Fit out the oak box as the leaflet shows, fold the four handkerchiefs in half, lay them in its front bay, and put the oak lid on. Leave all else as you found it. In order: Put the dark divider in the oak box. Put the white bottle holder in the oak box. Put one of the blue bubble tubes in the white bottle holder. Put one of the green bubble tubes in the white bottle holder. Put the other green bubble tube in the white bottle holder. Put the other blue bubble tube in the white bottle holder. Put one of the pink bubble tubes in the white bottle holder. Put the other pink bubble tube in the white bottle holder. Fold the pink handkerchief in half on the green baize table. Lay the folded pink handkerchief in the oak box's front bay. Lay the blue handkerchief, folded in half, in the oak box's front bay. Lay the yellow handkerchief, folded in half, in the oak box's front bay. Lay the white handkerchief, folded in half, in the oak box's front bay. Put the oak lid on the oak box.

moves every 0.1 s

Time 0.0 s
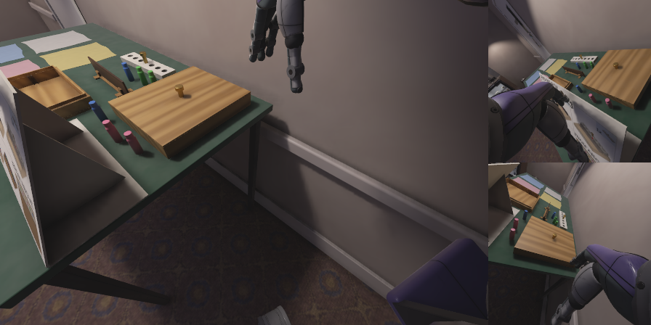C550 R511536328500600500456500590096t515488623i521606624m504606625r487607622e592518310 L417530301500600500544500410096t515512623i521394624m504394625r487393622e387515224 E474550

hold
E508498
E530492
E562484
E596474
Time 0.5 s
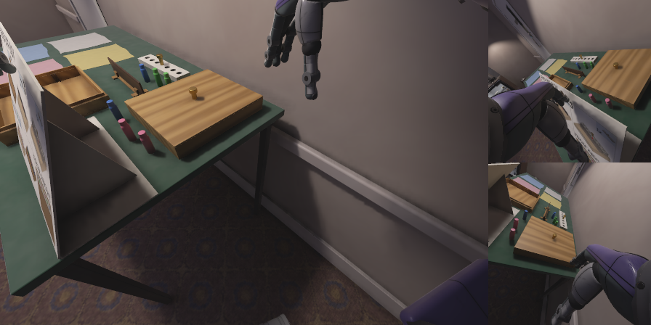C548 R521536326500600500465500594096t515488623i521606624m504606625r487607622e599518300 L424531309500600500535500406096t515512623i521394624m504394625r487393622e386515236 E480549

E624467
E644462
E651460
E646461
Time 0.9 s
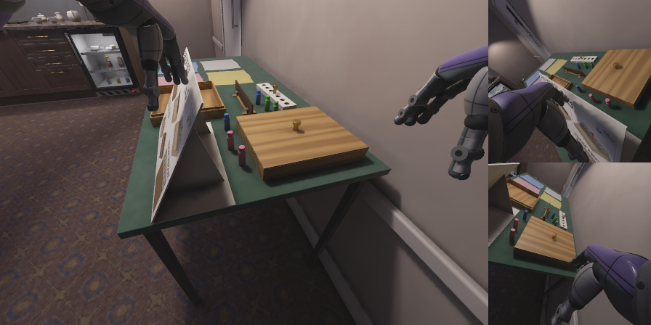C540 R567539300500600500520500598096t515488623i521606624m504606625r487607622e620521236 L476533337500600500480500402096t515512623i521394624m504394625r487393622e405518294 E512540

E629465
E602473
E567482
hold
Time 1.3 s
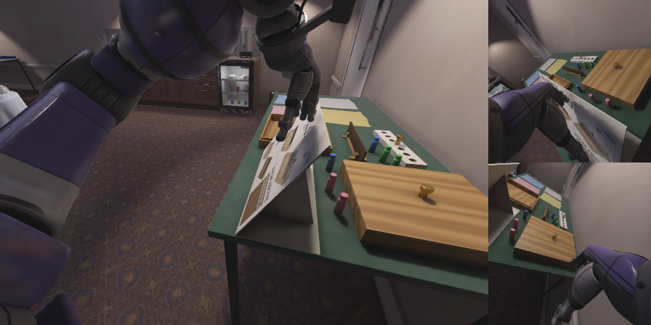C532 R591541260500600500563500578096t515488623i521606624m504606625r487607622e608524180 L527536335500600500437500422096t515512623i521394624m504394625r487393622e445520330 E539533

hold
hold
hold
hold
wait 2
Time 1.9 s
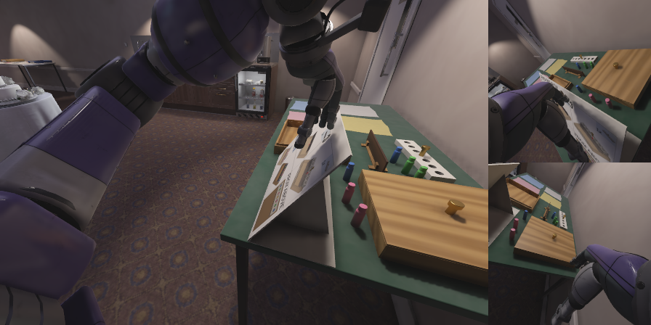C531 R592542256500600500567500575096t515488623i521606624m504606625r487607622e606524174 L532536334500600500433500425096t515512623i521394624m504394625r487393622e450521333 E542532

R500497500 L500497500
R500492500e501500505 L500492500e505501502
R499485499e502497507 L499485499e508500502
R500480500e501491506 L500479500e509494501
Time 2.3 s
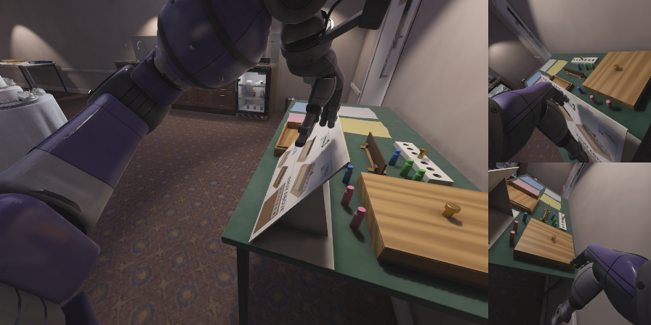C531 R593541256500600500567500575096t515488623i521606624m504606625r487607622e607528177 L533536334500600500433500425096t515512623i521394624m504394625r487393622e452525334 E542532

R500475500e501488508 L500475500e510490500
R500473500e501486507 L500473500e510487499
R500476500500500499500e500483504 L500475500501500500500e507485499
R500478500e499483503 L500478500e504484499
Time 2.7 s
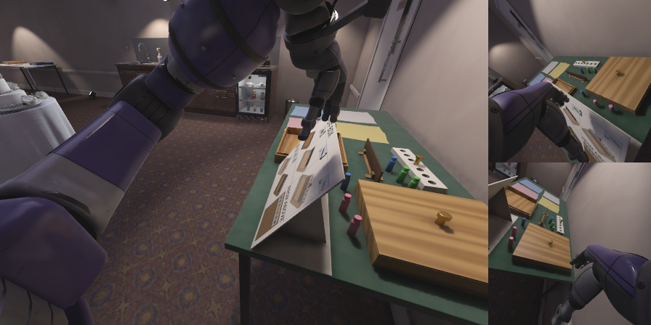C531 R594539258501600500567499575096t515488623i521606624m504606625r487607622e608530181 L534533336500600501433501425096t515512623i521394624m504394625r487393622e457528335 E542532

R500480500e500485502 L500480499e503485499
R500478500e500484503 L500478500e504485499
R500479500e499483502 L500479500e504486498
R500480500e499484502 L500480500e504486498
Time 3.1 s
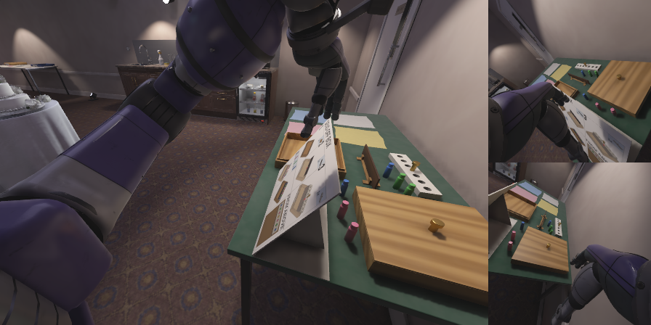C531 R596539259501600500567499574096t515488623i521606624m504606625r487607622e609531184 L535533337500600501433501425096t515512623i521394624m504394625r487393622e460530335 E542532

R500480500e499484502 L500481500e504486498
R500481500e499485501 L500481500e503486498
R500482500e498485501 L500482500e503487498
R500480500e498483501 L501480500e504486497
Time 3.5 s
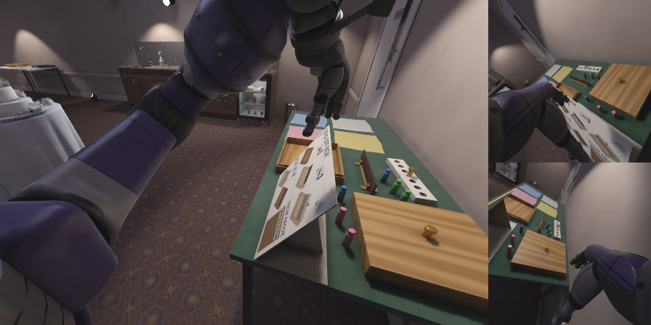C531 R597539261501600500567499575096t515488623i521606624m504606625r487607622e610533186 L536533339500600501433501425096t515512623i521394624m504394625r487393622e463533336 E542532

R500481501e498482500 L501481500e504486497
R500487501500500501500e498485498 L500487501e502489497
R501494501e498493499 L500494501499500500500e503498498
R501499500e500499502 L501500501e505503498
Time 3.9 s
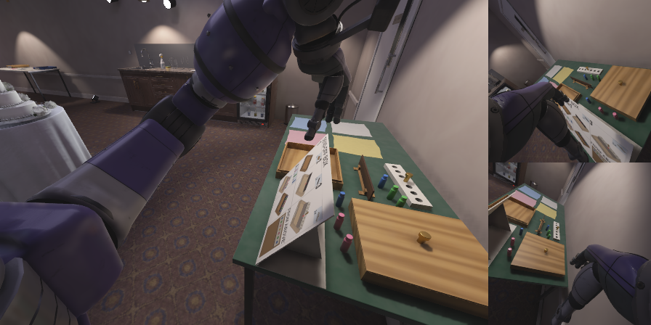C531 R599542263500600500567500574096t515488623i521606624m504606625r487607622e610535187 L538536340500600500433500425096t515512623i521394624m504394625r487393622e466536337 E542532

hold
hold
hold
hold
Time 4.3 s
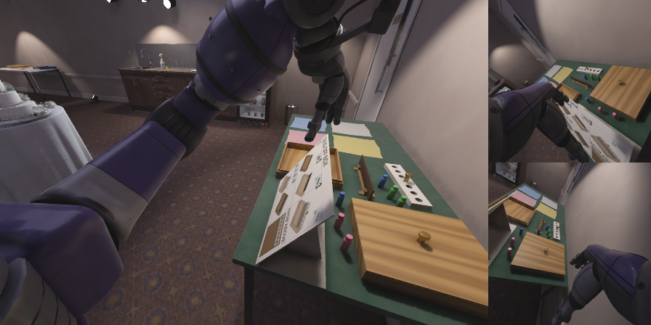C531 R598542262500600500567500574096t515488623i521606624m504606625r487607622e610535188 L538536341500600500433500425096t515512623i521394624m504394625r487393622e467537336 E542532

E508503
E532509
E565518
E596527
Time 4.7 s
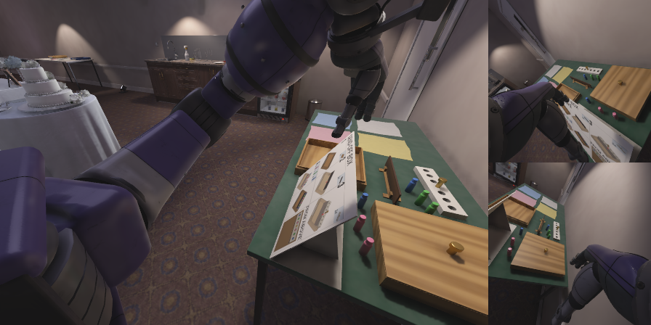C534 R602541247500600500578500563096t515488623i521606624m504606625r487607622e602534171 L555535333500600500423500437096t515512623i521394624m504394625r487393622e484536340 E551534

E611531
E607530
R500500500 E583523
E550514
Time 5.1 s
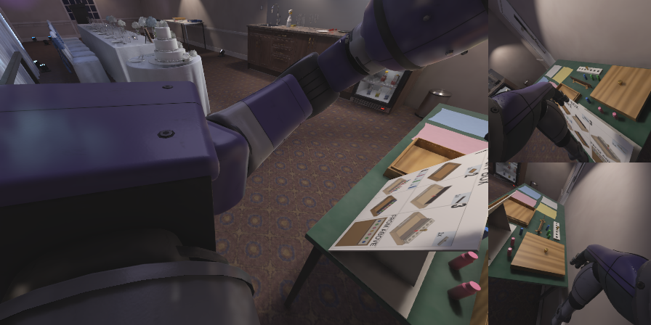C541 R600539204500600500597500526096t515488623i521606624m504606625r487607622e569532135 L592533303500600500403500474096t515512623i521394624m504394625r487393622e530534338 E575541

hold
hold
hold
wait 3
E495500
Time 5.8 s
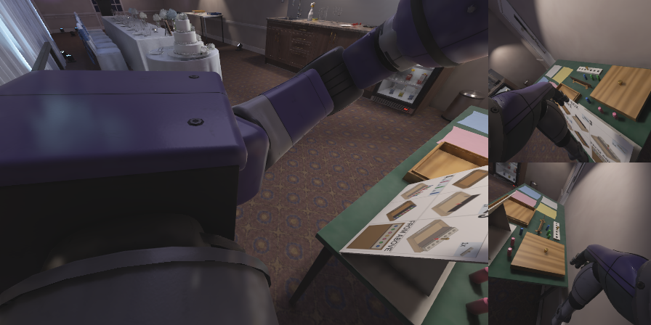C542 R598538199500600500598500521096t515488623i521606624m504606625r487607622e564532132 L596533298500600500402500479096t515512623i521394624m504394625r487393622e535534337 E578542

E479500
E451500
E418500
E388500
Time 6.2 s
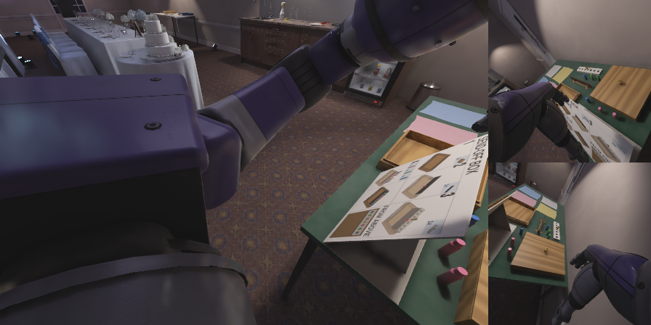C542 R602538216500600500593500537096t515488623i521606624m504606625r487607622e579532144 L584533313500600500407500463096t515512623i521394624m504394625r487393622e518534341 E569542

E364500
E348500
E342500
E347500
